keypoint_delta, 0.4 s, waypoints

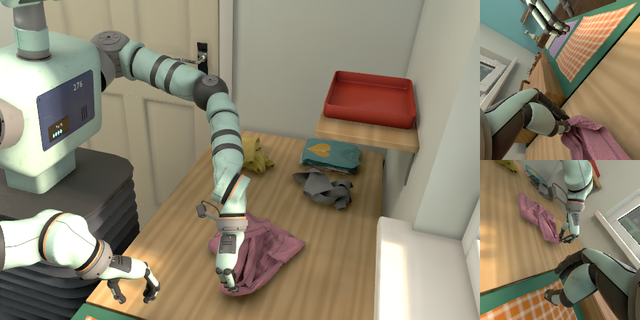R -182 607 507, 0 100 0, 97 0 24, 30, tips 13 18 104, 18 61 105, 3 61 105. L -2 660 583, 19 98 -6, 17 2 99, 0, tips 12 -31 106, 18 -42 105, 3 -41 106. Base. Camera 723, 1 52 86, 100 -2 0

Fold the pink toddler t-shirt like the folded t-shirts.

R511493535500499500500499501t500500500i500499500m500500500 L530450518491502493496499493t502485495i499509497m501506497 B500500500
